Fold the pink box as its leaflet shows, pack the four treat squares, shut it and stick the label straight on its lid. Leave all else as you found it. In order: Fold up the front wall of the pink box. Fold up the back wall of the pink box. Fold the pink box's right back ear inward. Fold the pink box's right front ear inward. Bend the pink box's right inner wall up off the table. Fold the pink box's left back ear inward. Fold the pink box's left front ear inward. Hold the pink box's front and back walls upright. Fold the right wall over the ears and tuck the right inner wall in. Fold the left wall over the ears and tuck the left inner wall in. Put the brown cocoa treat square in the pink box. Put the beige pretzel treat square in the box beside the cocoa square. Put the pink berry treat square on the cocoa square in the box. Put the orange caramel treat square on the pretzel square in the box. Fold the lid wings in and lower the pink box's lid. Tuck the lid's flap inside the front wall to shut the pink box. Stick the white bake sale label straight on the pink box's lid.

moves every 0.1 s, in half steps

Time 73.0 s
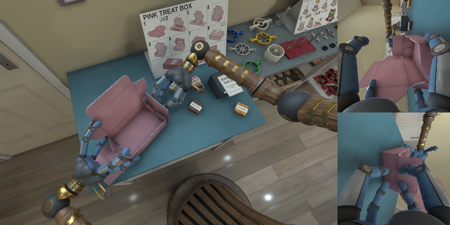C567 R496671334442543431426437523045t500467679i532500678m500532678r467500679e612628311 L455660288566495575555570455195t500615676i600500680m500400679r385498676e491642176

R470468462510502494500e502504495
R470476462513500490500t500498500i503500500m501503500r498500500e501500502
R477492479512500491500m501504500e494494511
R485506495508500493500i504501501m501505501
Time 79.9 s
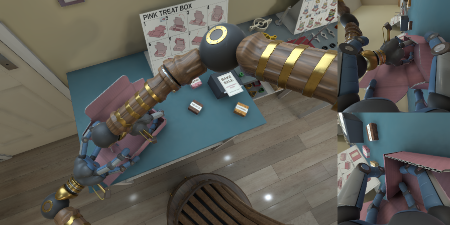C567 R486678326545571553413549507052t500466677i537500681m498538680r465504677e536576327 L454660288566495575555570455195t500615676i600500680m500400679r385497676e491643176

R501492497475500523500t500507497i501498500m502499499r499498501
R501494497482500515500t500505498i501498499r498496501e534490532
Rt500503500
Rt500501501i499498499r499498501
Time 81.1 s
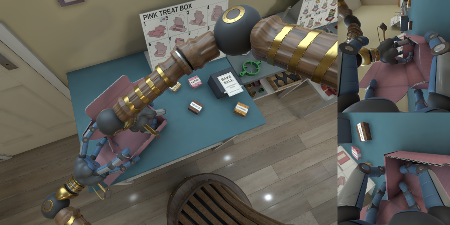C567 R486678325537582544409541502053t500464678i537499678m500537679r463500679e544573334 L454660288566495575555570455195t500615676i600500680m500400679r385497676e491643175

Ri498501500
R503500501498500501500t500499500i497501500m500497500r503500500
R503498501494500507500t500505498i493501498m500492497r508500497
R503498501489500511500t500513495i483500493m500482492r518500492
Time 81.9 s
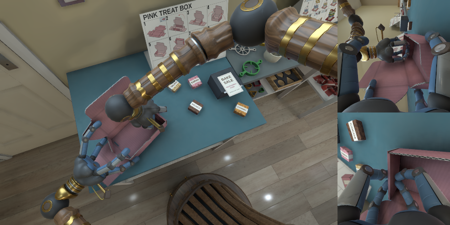C567 R486677326527591531404529496018t500478673i516502670m502515670r478499673e555573341 L454660288567496574555570455196t500615676i600500680m500400679r385497676e491642175

R504498500487500511500i497496500r517502491
R505498502490500508500m496496498r517502491
Ri496495499
R503498501m495496498
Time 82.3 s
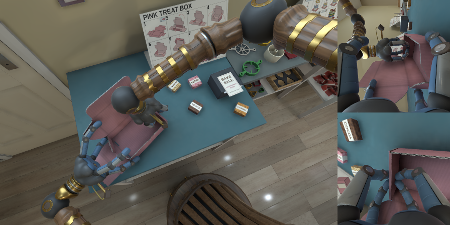C567 R487677326522594525403524495016t500479673i516502671m502515671r479499673e561573345 L455660288567496574555570455196t500616676i600500680m500400679r385497676e491642176

Rt500508496i496494498r516502491
R502500499r517502490
R502504499m494496498
R502506499t500508495i496493498
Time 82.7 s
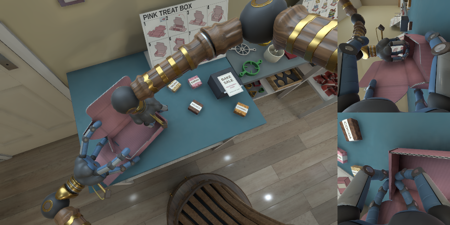C567 R487677326522594526403524495016t500479673i516502671m502515671r480499673e561573345 L454660288567495574555570455196t500615676i600500680m500400679r385497676e491642176

R502510499i497493499r517503490e492500497
R504514499m493497499
R504518499i498493499m493498499r518504489
R504520500t500507496i492499496m498493496r515502492
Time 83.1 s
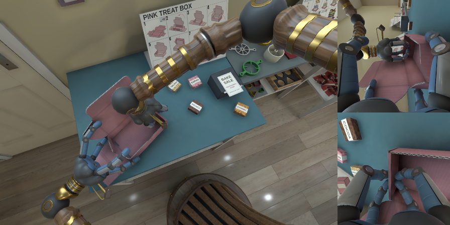C567 R486678326522594526403524495016t500479673i516501670m502515670r480498673e561573344 L455660288567495574555570455196t500615676i600500680m500400679r385497676e491643176

Rr514502492
hold
Ri493497496
Rr512504494
R505508496t500512493i487497491m497487492r518505489
R506500493500504500500t500516490i481496487m497481487r525505484
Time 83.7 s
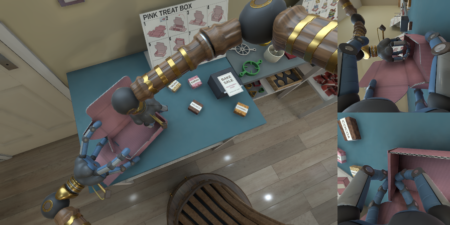C567 R486679327522594526403524495014t500480673i515503670m503514669r482496672e561573344 L454660288567495574555570455196t500615676i600500680m500400679r385497676e491643176

R509494490500506500500t500516490i480496486r525505483
R508492493500504500500m496480486
R505490496497502503500t500513492i485495490m496485490r520505487
R504490499489502511500t500509495i490495494m496490494r515505491
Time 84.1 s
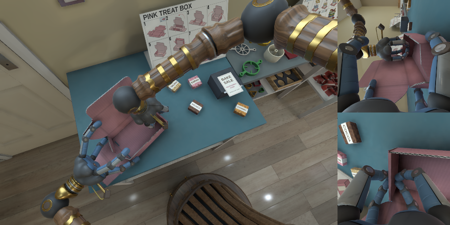C567 R487677326521595523403522497013t500481673i514503670m503513669r483496672e563574345 L454660288567496574555570454196t500616676i600500680m500400679r386498676e490643176

R504490499482500515500t500505497i494497497m497494497r509503495
R504490499478500519500t500501499i499499499m499498499r502500499e564508520
R502488499473500523500t500499500i501500500m501500500r500499500e574510520
R501486497472500526500t500498500i502501500m501501500r499499500
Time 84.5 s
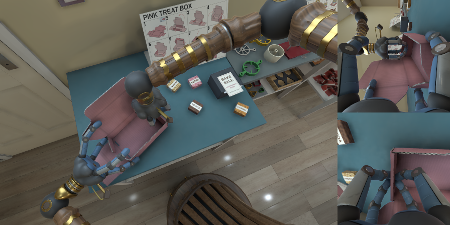C567 R487676325507599507400507495015t500479673i515502670m503514670r482496672e578575350 L454660288567496574555570454196t500616676i600500680m500400679r386498676e490642176

R504486499473500525500t500498500i502501500m500502500r498500500
R504486499473500523500i501500499m499502499
R504486500471500524500
R504488500472500526500r499502500
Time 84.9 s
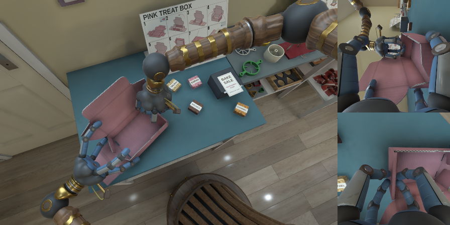C567 R487673325489598487401488495021t500476673i519504671m504518670r479494672e596581351 L454660288567496574555570454196t500617675i600500680m500400679r386497676e490642176

R506490500472500526500t500500499e572536487
R507494502471500524500r500504499e566538483
R506494504471502524500t500501499i498498498
R508496503471502524500i497497498m498497498r502505499
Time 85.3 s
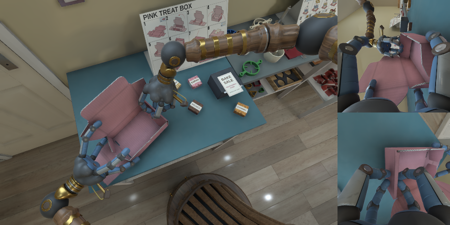C567 R488671325471590467405469500025t500475673i521505671m505520671r478494672e611589347 L454660288567496574555570454196t500617675i600500680m500400679r386497676e490643176

R508498503472500526500t500502499m497495497
R508500503472500526500i494496497r503506499
R506502504472500526500t500503499i493495495m496492495e529552459
R506504504472500526500i491493495m494490494
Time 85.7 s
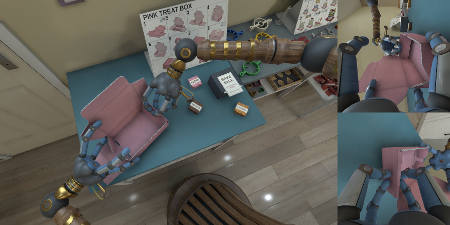C567 R489671326456575450412453507028t500475673i524507674m507523673r478494672e620600340 L455660288567496574555570454196t500617675i600500680m500400679r386497676e490642176

R508506503472502526500i489492493m493488493r504507500
R508510503471502524500t500504500i487492492m492486491r504508500
R505512502473502523500t500505499i484491490m491484489r505509500
R504516500475502523500i482490488m491483488r505510499
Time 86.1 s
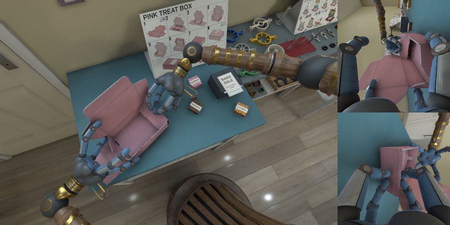C567 R490672328445556438421441517031t500473674i526508674m509525674r478492673e622611330 L454660288567496574555570454196t500616676i600500680m500400679r386497676e490642176

R506518500478502519500t500507497i481489487m490482487r505511498
R505520496484500513500t500507497i486491490m492485489r507511497e481524479
R502526495490500506500t500507497i485490490
R500530494494500502500m490483489
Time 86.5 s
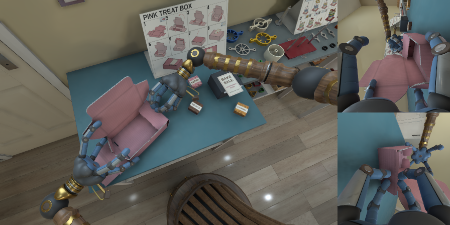C567 R491674329439543433428436524026t500477673i522507671m507522671r478496672e620616326 L454660288567496574554570454196t500616676i600500680m500400679r385498676e490642176

R500534494t500505498i483488489m489481488r507509498
Ri481487488m488479487
Ri479486487m487477486
Rt500501499i477486486m486476485
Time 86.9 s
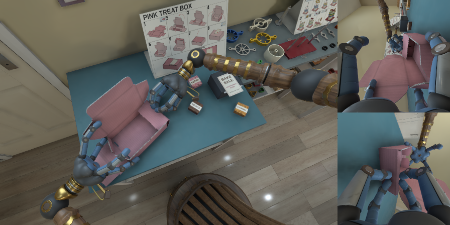C567 R491675329438541433429435526024t500480672i525509672m510524672r480497671e619617325 L454660288567496574554570455196t500616676i600500680m500400679r385498676e490642176

Ri476485486m486475485
R498522488t500498500i477484485m485476484r502507499
R500506483504502494500t500497501i476484485m484475484
R501492480506504493500t500497501i475483484m484475483r501508500
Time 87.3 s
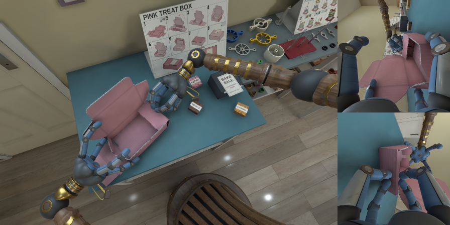C567 R491675329438542434428435527025t500478672i524507672m508522672r479496671e621617324 L454660288567496574555570454196t500616676i600500680m500400679r385498676e490642176

R499484481506504493500t500497501i476483483m483475482
R497486482505500492500i479484484m484478483e509486512
R495494482506498493500t500502499m486482486e499486515
R494500485i489491492m494495496e495492508
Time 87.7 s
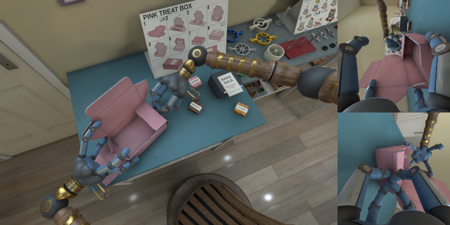C567 R490672327439548437426438524006t500475673i504490658m491501657r479502672e625615326 L454660288567496574555570454196t500616676i600500680m500400679r385498676e490643176

Rt500501500i511505509m505514511r502504499
R501498491499500498500i516509512m508517513r502503499
Ri514508509m506515510r502498499
Ri508508505m508508505r501496500
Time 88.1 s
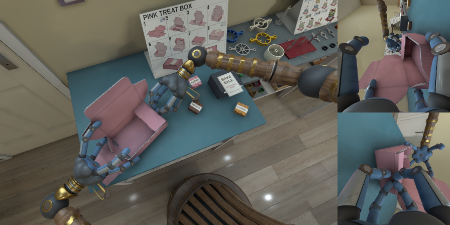C567 R490671327439548437426438525020t500475673i515497667m497515667r479504671e625614326 L454660288567496575555570455196t500616676i600500680m500400679r385498676e491643175

Ri506504503m504504502r500495500
Rt500494502i513504506m504511505r492499502
Rt500488504i523502509m501521508r483500505
Rt500486505i519500507m499519507r479501507
